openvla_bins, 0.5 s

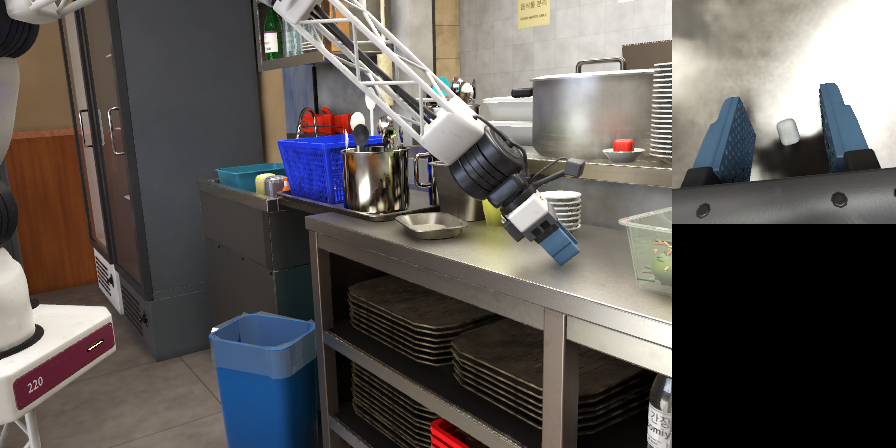R 374 40 988, 67 74 -5, -31 21 -93, 48. Camera 1085, -6 -98 -21

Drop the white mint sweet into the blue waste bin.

128 128 128 128 128 128 1
